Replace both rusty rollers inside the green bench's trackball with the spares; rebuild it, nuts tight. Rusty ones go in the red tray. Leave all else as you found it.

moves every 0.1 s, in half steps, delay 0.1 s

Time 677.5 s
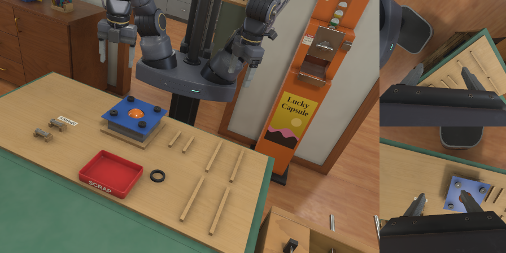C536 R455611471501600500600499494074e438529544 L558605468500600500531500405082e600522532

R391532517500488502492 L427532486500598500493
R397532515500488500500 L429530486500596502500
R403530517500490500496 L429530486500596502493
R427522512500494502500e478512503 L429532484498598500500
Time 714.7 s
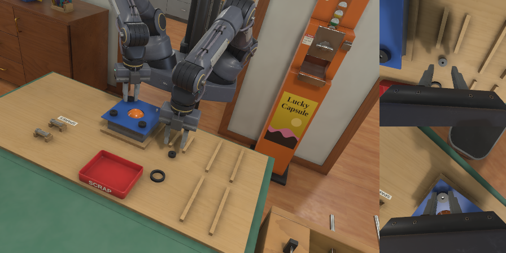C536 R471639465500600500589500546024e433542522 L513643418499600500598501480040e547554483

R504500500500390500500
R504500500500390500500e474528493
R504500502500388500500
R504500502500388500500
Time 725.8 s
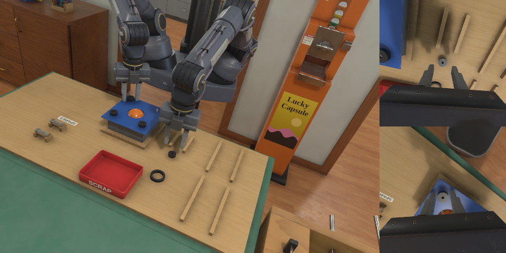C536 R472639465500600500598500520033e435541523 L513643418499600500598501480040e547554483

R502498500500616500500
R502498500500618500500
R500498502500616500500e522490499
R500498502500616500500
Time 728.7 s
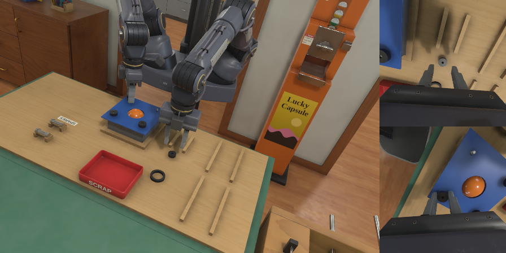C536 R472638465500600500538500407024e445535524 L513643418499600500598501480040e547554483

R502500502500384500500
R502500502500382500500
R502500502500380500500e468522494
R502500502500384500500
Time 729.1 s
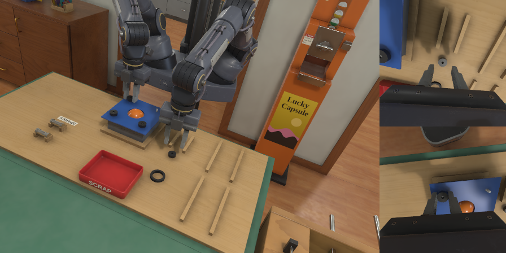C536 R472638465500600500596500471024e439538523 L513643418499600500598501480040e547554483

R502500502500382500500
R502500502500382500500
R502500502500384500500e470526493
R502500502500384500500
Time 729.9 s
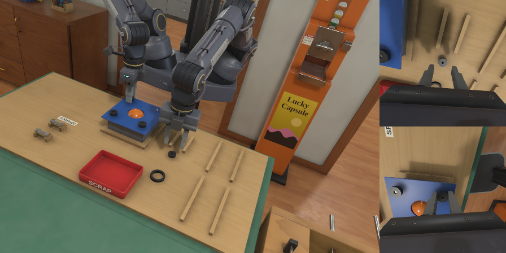C536 R472638465500600500507500600024e428547521 L513643418499600500598501480040e547554483

R502500502500382500500
R502500502500382500500e476532491
R502500502500384500500
R502500502500384500500
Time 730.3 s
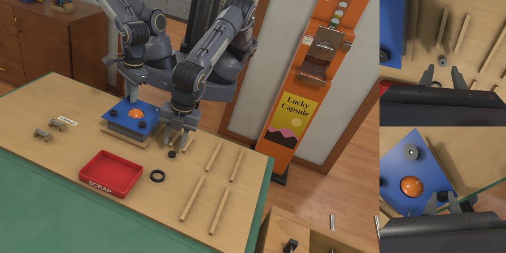C536 R472638465500600500426500568024e422553520 L513643418499600500598501480040e547554483

R502500502500382500500e480536491
R502500502500382500500
R502500502500380500500
R502500502500392500510e484532491
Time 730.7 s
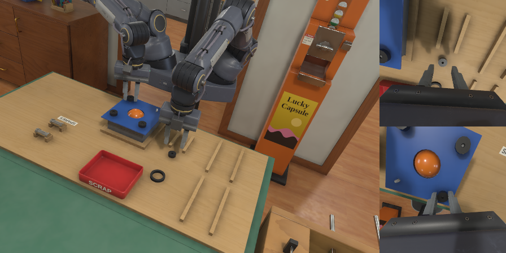C536 R472638465500600500401500484024e418560519 L512643418499600500598501480040e547554483

R502500502500432500509
hold
hold
R500498502500508500500
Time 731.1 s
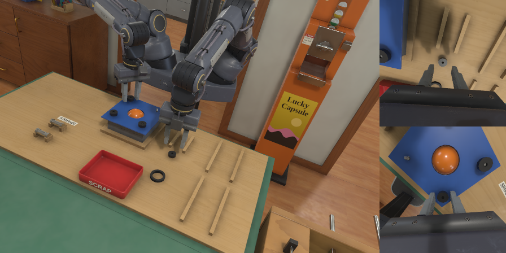C536 R472638465500600500416500446034e416564518 L512643418499600500598501480040e547554483

R500498502500550500500
R502498502500594500500
R504498500500616500500e516474503
R502498500500616502500 L502498502
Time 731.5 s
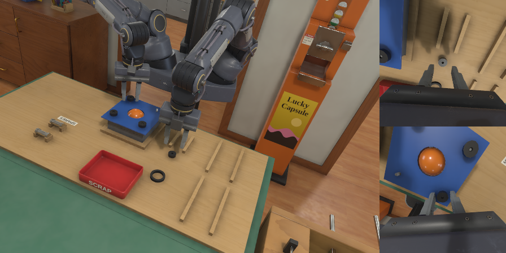C536 R472638465500600500400500492033e418561519 L512643418499600500598501480040e547554483

R500498502500616502500
R502498502500618500500e518474505
R502498502500620500500
R502498502500616500500
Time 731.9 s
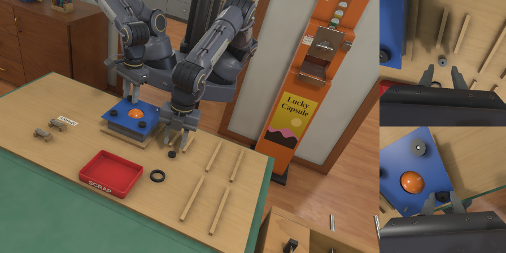C536 R472638465500600500431500572033e422555520 L513643418499600500598501480040e547554483

R502498502498618500500e520476503
R502498502500616500500
R502498502500616500500
R500498500500616500500
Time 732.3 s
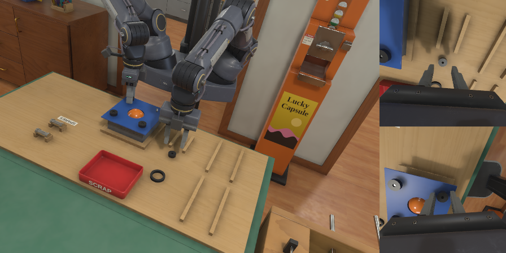C536 R472638465500600500513500599033e426549521 L512643418499600500598501480040e547554483

R500498502500618500500e522482501
R502498502500616500500
R502500502500620500500
R502498502500620500500
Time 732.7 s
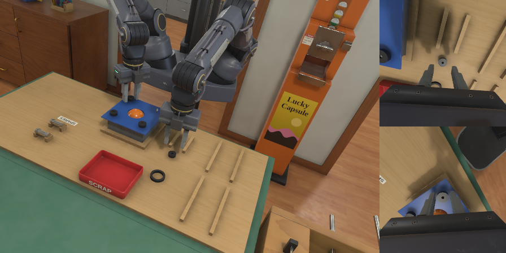C536 R472638465500600500585500552033e432543522 L512643418499600500598501480040e547554483

R502498502500618500500e524484499
R502498502500616500500
R500498502500620500500
R500498502500620500500
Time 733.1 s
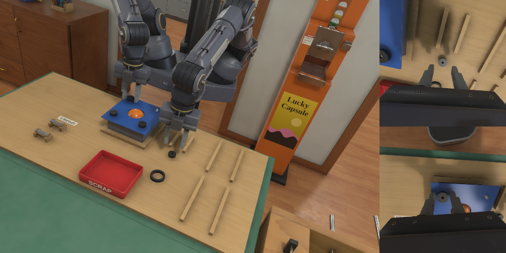C536 R472638465500600500594500465033e438539523 L513643418499600500598501480040e547554483

R502498502500616500500e522490499
R502498502500616500500
R502498500500616500500
R502498500500618500500
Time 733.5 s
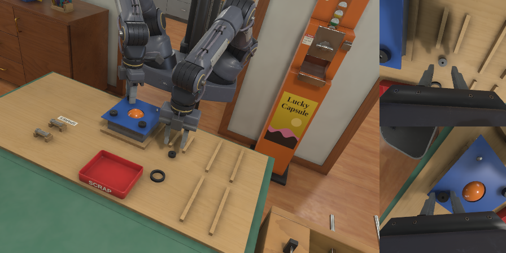C536 R472638465500600500532500405033e443535523 L513643418499600500598501480040e547554483

R500500502500618500500
R500500502500616500500
R502498502500616500500e524492499
R502498502500610500467
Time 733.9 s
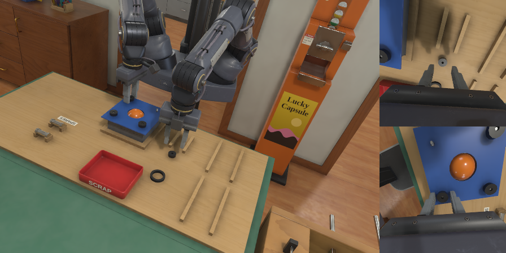C536 R471638465500600501446501416033e450532524 L513643418499600500598501480040e547554483

R502498502500570500500
R502498502
hold
hold
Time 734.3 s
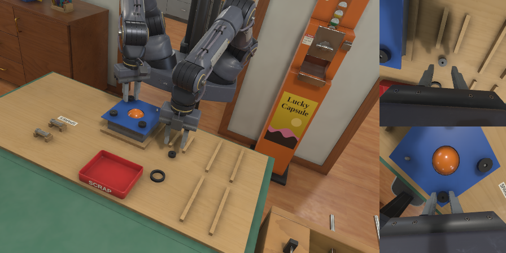C536 R472638465501600500416501446025e454531524 L513643418499600500598501480040e547554483

R500500502500500502500
hold
hold
R500500502500450500500
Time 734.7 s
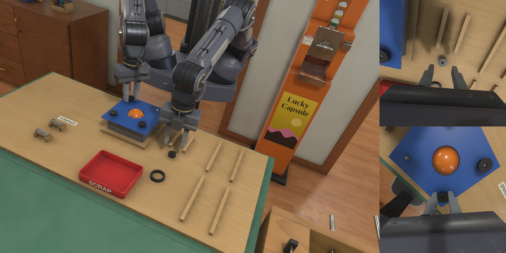C536 R472638465500600500416500446024e454531524 L513643418499600500598501480040e547554483

R500500502500400500500
R500500502498382500500e466514496
R500500502498382500500
R500500502500382500500
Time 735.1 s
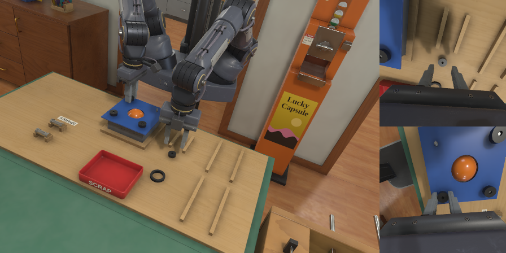C536 R472638465500600500472500404024e449533524 L513643418499600500598501480040e547554483

R500500502500384500500
R500500502500382500500
R500500502500380500500e468520494
R500500500498384500500
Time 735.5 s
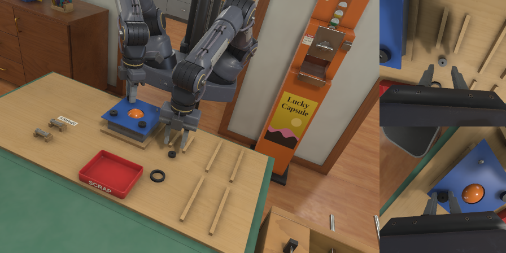C536 R472638465500600501557500418024e443535523 L513643418499600500598501480040e547554483

R500500500500382500500
R500500500500382500500
R500500500498384500500e470522495
R502500500498380500500
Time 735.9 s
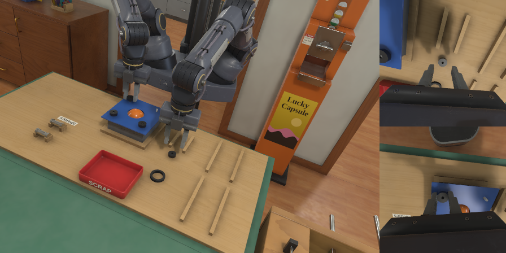C536 R472638465500600501600500493024e438539523 L513643418499600500598501480040e547554483

R502500500500382500500
R502500500500384500500
R502500500500384498500e470526495
R502500500500382498500
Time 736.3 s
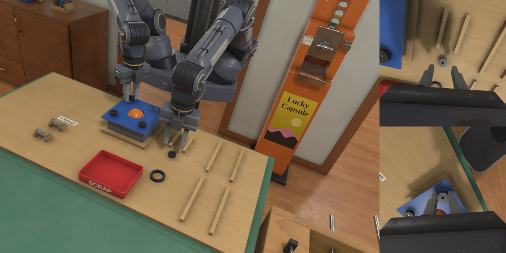C536 R471638465500600500568500574024e432543522 L513643418499600500598501480040e547554483

R502500500500382500500
R502500502498382500500e474530493
R502500502500384500500
R502500502500382500500
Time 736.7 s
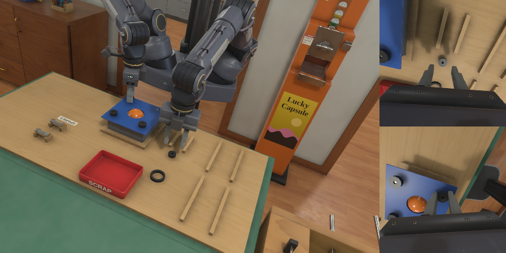C536 R471638465500600500484500599024e426549521 L513643418499600500598501480040e547554483

R502500502500384500500
R502500502500382500500e476534491
R502500502500380500500
R502500502500384500500
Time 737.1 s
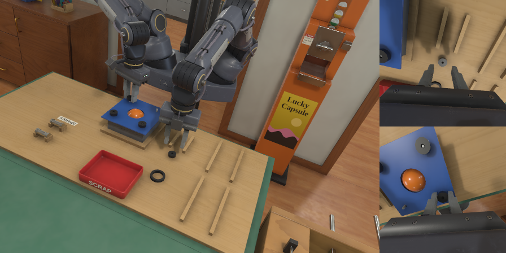C536 R471638465500600500413500550024e421555520 L513643418499600500598501480040e547554483

R502500502500382500500e480536491
R502500502500382500500
R502500502500388500510
R502500502500432500509
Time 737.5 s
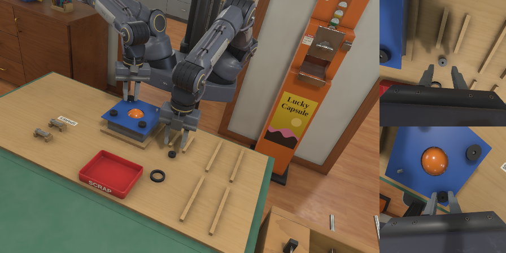C536 R472638465500600500407500464024e417562519 L513643418499600500598501480040e547554483

hold
hold
R502498502500508500500
R502498502500544500500e504496498
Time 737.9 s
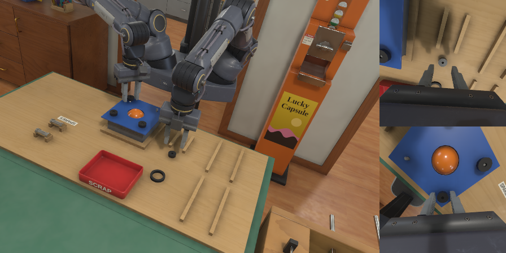C536 R472638465500600500415500447033e416564518 L512643418499600500598501480040e547554483

R502498502500582500500
R502498502500598500500
R502498502500596500467
R502498502500560500500
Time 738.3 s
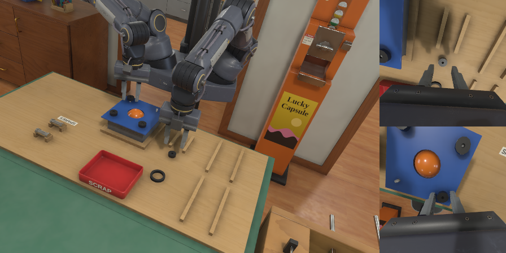C536 R472638465500600500400500504033e418560519 L512643418499600500598501480040e547554483

Re502502498
hold
hold
hold
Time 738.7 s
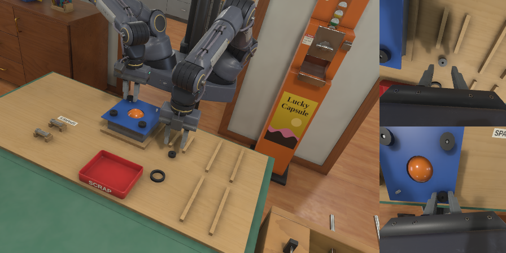C536 R472638465500600500402500522024e419558519 L513643418499600500598501480040e547554483

hold
R502498502500500500500
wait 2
R502498502500456500500
R502498502500412500500
R502500502500400500500e484532491
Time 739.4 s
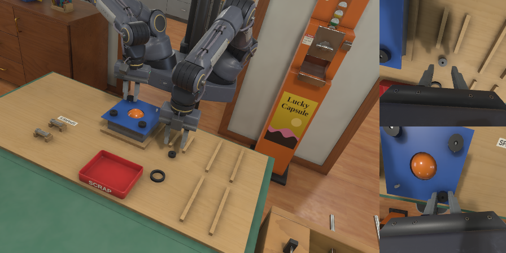C536 R472638465500600500400500498024e419559519 L512643418499600500598501480040e547554483

R500498500500406500500
R500492502500440500500
R502488502
hold
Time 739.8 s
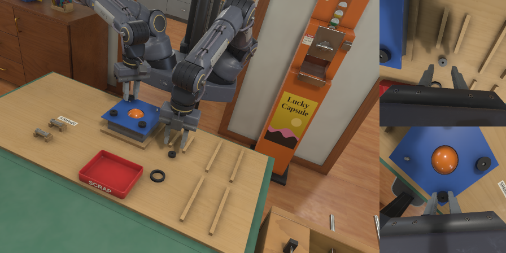C536 R471637465500600500416500446023e416564518 L512643418499600500598501480040e547554483

R502496502
hold
hold
R502490502 L500482502500506500500
R502482502 L498468504500516500500
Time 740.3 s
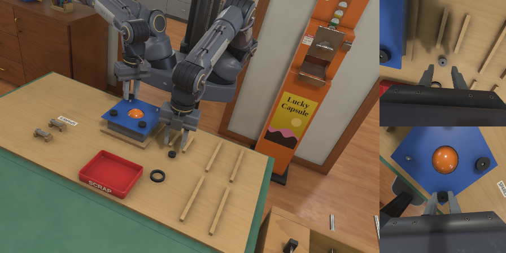C536 R472636465500600500416500446023e416563518 L513642418500600500598500479040e547554483

R498476502500506500500 L490460507498544500500
R490472505500516500500 L483462511498572500500
R471472513500544500500 L477468513500592500500e500496502
R455476520500570500500e490470546 L477480515500598500500
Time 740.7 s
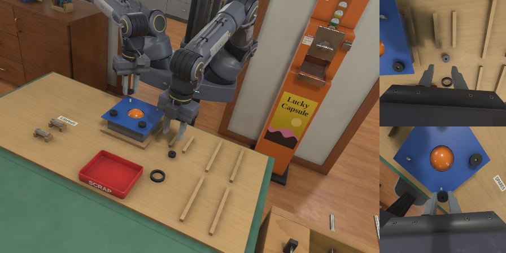C536 R470631465500600500411500455023e416561521 L510634420500600499582500442040e548552484

R445484525500588500500e489468554 L475488517500600500500
R441492525500594500500e493466554 L477490515500600500500
R439502525500594502500e496468550 L477492513500600500500
R441516525500592502500 L477496513498600500500
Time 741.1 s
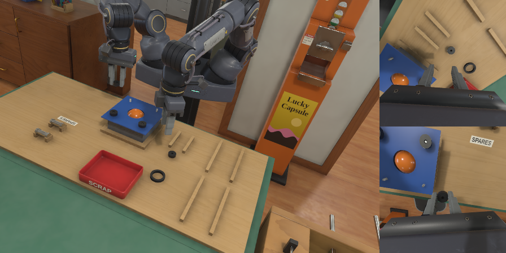C536 R457629470500600500402500520023e414553532 L504632423500600500519500402040e549552484

R447538523500586500500 L475498515498602500500
R455560520500574500500 L477498515500600500500
R469580514500554500500 L477498513500602500500
R484584507500530500500 L477498513500598500500
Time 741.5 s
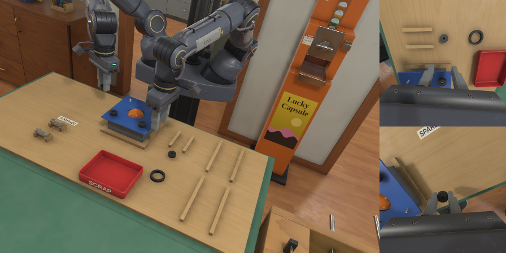C536 R446639475500600500431500573023e413550540 L498631425500600500445500416040e549553482

R494570506500514502500e483538477 L477498515500598500500
R500548502e487532481 L477500515500598500500
R502528502e493518488 L477500515500600500500
R502514502500498500517e496508492 L477498515500602500500
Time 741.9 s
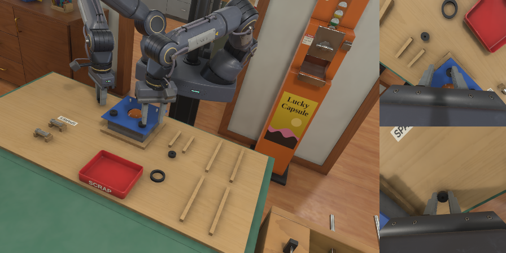C536 R444653475500600500439500579023e410556535 L493632428500600500403500476040e549556481

R502504502 L477498515500602502500
L479500513500594502500
L484502509500574500500
L490502507498550500500
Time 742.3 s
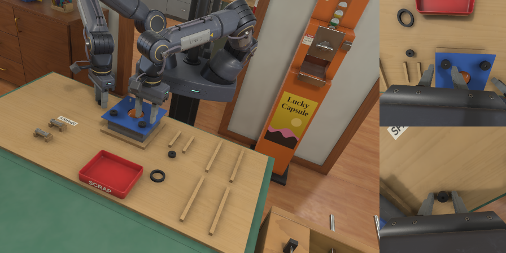C536 R444655475500600500438500579040e410557534 L487632431500600500412500548040e548558479

L496500506498526502500
R502494502
R502476502
R502454502
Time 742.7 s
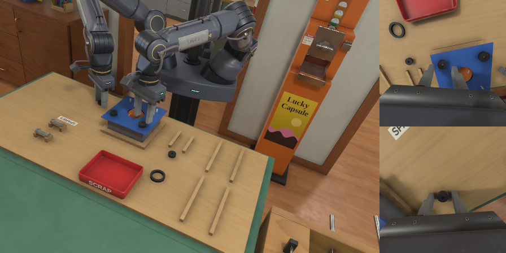C536 R444654476500600500438500578040e410557535 L486632431500600499422500562040e548559479

R502446502
R502450500
R502468500
hold
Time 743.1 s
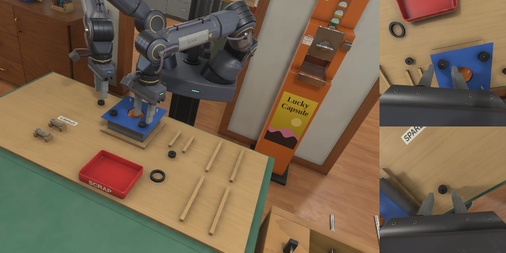C536 R444643475500600500438500578040e412552539 L486632431499600499422500562040e548559479

hold
hold
L502510500
L500522498502500498500
L502526500
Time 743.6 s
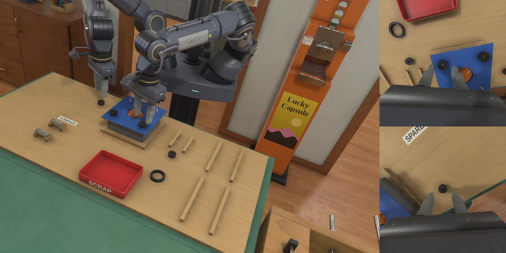C536 R444643475500600500438500578040e413551539 L486633431499600499421500562040e548560479

L502524502500500500500
L504516502
L502510500
hold
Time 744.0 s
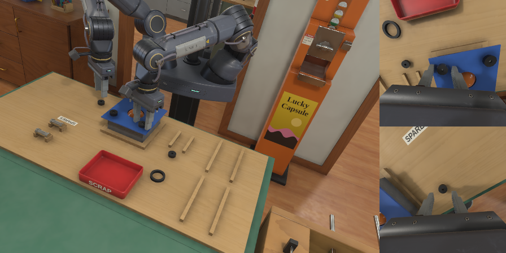C536 R444643475500600500438500578040e413551539 L486638431500600500421500562040e547562478

hold
L504498502500500500460
hold
hold
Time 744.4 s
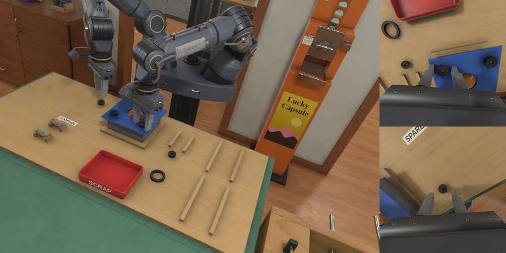C536 R444643475500600500438500578040e413551539 L486639431500600500421500562040e547563477

hold
hold
hold
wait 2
L502498502498450500500
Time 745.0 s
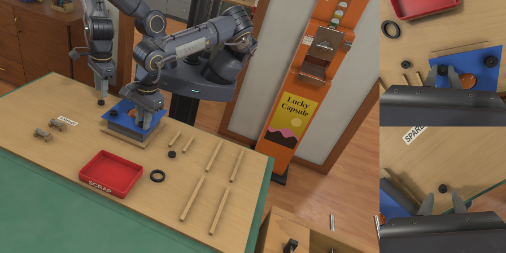C536 R444643475500600500438500578040e413551539 L486639431500600500421500562024e547563477

L502498502498402500500
L502500502500384500500
L502500502500384500500
L502500502500382500500
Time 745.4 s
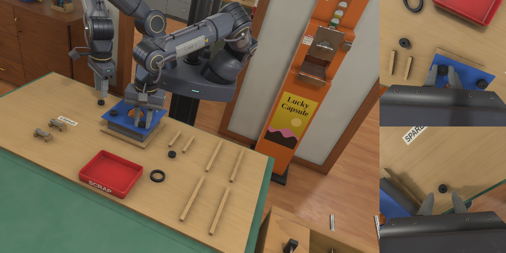C536 R444643475500600500438500578040e413551539 L486639431500600500400500497024e545561479

L502500502500384500500
L502500502500380500500
L502500502500380500500
L502500502500384500500
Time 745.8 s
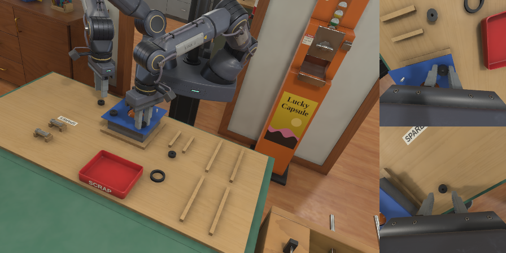C536 R444643475500600500438500578040e413551539 L486639431500600500440500420024e542559482

L502500502500382498500
L502500502500382498500
L502500502500382500500
L502500502500380500500
